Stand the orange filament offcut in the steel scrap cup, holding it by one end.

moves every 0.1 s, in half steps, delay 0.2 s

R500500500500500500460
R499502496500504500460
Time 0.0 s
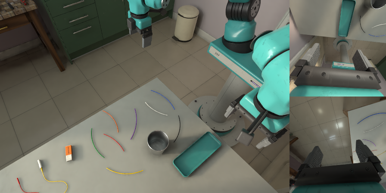C555 R498620414500600500554500416094 L571607302499600500445500584094

R498502490499508498460
R495506479498516497460
R492510467497526495460
R490512458495532493464
R490514454495534493500
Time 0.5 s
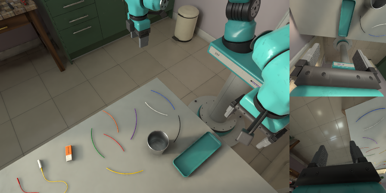C555 R497622409502600498543497410054 L571607302499600500445500584094

R487514450497536495500
R488516448495536493500
R487518446495536493500
R487520446495534493500
R487520443495534493500
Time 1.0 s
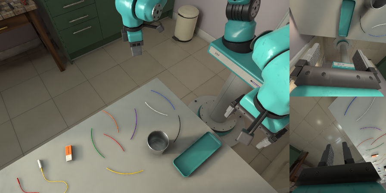C555 R493626396507600493510492401027 L571607302499600500445500584094

R485520444495536493500
R484522443495536493500
R484524443495536493500
R485526440495536493500
R484526438495534496500
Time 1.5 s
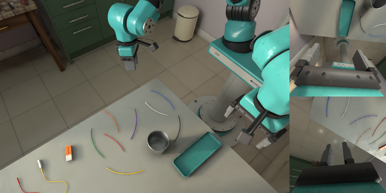C555 R489632380510599486476489404027 L571607302499600500445500584094

R485526440495534496500
R485526440495536493500
R484530438495536493500
R484532438495534493500
R484532438494536495500
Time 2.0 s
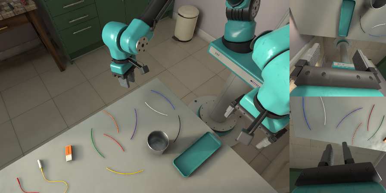C555 R485639363509597479444487418027 L571607302499600500445500584094

R484534438494536495500
R484536438495536493500
R482538439495536493500
R484538443497534495500
R484540443497534495500
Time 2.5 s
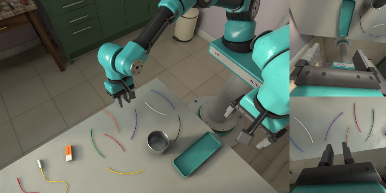C555 R480649346507596472419489442027 L571607302499600500445500584094

R485544444494536495500
R487546450494536495500
R487546458497532495500
R489544466497526495500
R493542476496518498500
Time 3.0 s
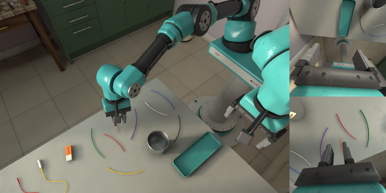C555 R476660332502594467404492472027 L571607302499600500445500584094

R495536486
R497526492
R498514497
R499504498
R500502500
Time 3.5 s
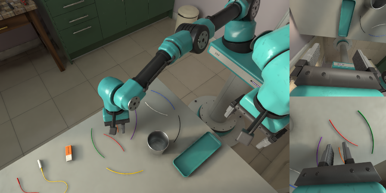C555 R475669328500594465402493480027 L571607302499600500445500584094

hold
hold
R500500500500500500485
R501504502
R500510503
R498510504
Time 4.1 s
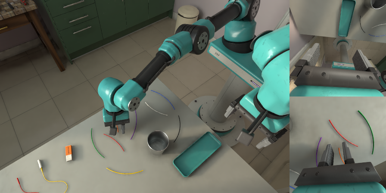C555 R475669328500594465402493480022 L571607302499600500445500584094

R498510504
R500510503
R500510503
R498510501500502500500
R498510501
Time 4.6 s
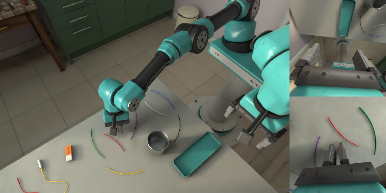C555 R475672329500594465402493480012 L571607302499600500445500584094

R500510500
R500508500
R500508500
R500500500
hold
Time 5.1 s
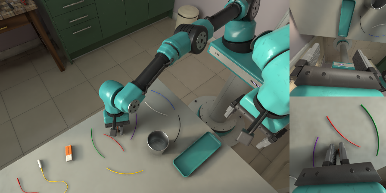C555 R474674329500594465402493481012 L571607302499600500445500584094

hold
hold
hold
hold
hold
R500502500500500500487
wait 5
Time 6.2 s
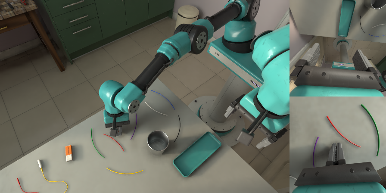C555 R474674329500594465402493481001 L571607302499600500445500584094

R500490500
R502476499
R505452494495500496500
R512432489489502491500
R519418485481504487500
R526414482475504481500
R530416479471504479500
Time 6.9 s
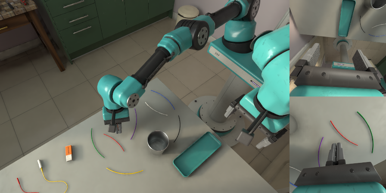C555 R476662328504591460402496482001 L571607302499600500445500584094

R533422477471504479500
R537424476471506479500
R541428474471506479500
R542432473470504477500
R542440473470504477500
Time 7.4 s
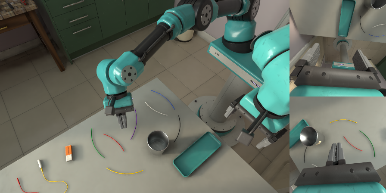C555 R485640321517575436401510486001 L571607302499600500445500584094

R543444475471506479500
R544446476471506479500
R544450476468504478500
R543456477468504478500
R540464480471504479500
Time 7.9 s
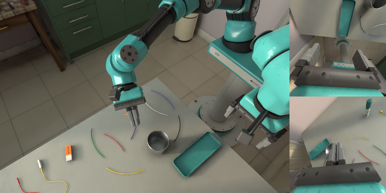C555 R497624314525550417404526486001 L571607302499600500445500584094

R536466482471504479500
R533474484471506479500
R531478488470506477500
R524484493470504477500
R518488495469504480500
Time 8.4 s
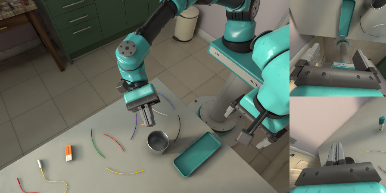C555 R508615309528520406410539482001 L571607302499600500445500584094

R512494499469506480500
R508500504472506481500
R502504506479504483500
R499506506485502489500
R498508504491500494500
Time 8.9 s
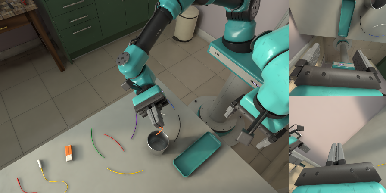C555 R512613308524490403417550475001 L571607302499600500445500584094

R498506501496500498500
R500502500
hold
hold
R500510500
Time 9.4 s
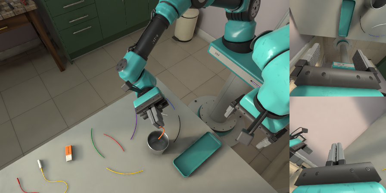C555 R512614309522484404419552472001 L571607302499600500445500584094

R498522501
R498540501
R497554500
R497564500
R497562502
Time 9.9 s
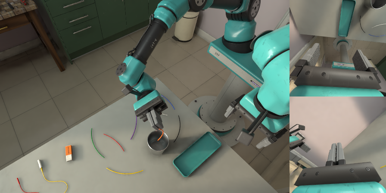C555 R511622309523484404419552472001 L571607302499600500445500584094

R497558502
R497550502
R497538500
R499530498
R500520500
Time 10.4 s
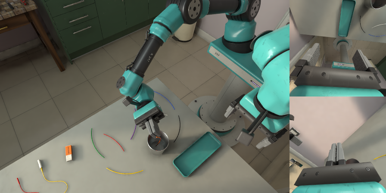C555 R511637309523484404419552472001 L571607302499600500445500584094

R498514501
hold
R500502500
hold
hold
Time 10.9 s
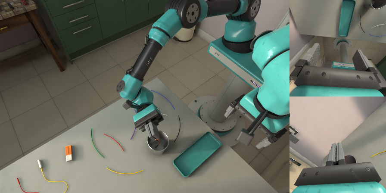C555 R510640309523484404419552472001 L571607302499600500445500584094

R500500500500500500517
hold
hold
hold
R499498506
R498498514
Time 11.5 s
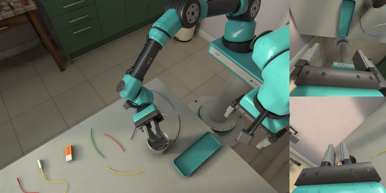C555 R510640309523484404419552472018 L571607302499600500445500584094

R492492527
R488484545
R486472556500500500540
R486460561500500500540
R488460552500500500540
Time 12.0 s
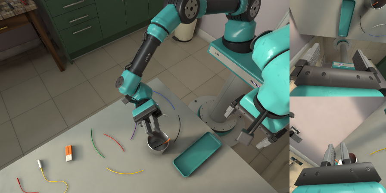C555 R509637317522484404419552472018 L571607302499600500445500584094

R491470536500500500540
R495482518500498500540
R497492507500498500540
R498498501500500500535
hold
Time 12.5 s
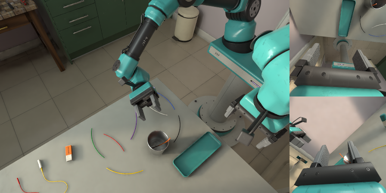C555 R506629327523484404419552472063 L571607302499600500445500584094

hold
hold
hold
hold
hold
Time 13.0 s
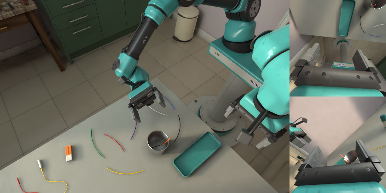C555 R506629327522484404419552472093 L571607302499600500445500584094

hold
hold
hold
hold
hold
